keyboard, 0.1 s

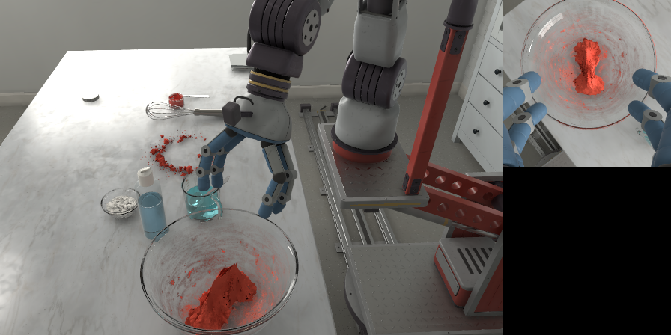R -16 427 497, -25 89 -38, -84 0 54, 89, tips 18 -53 147, 18 53 147, -18 52 147, -18 -53 146. Base. Camera 645, 0 61 80, 100 0 0

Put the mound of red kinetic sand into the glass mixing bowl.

> r1 s1
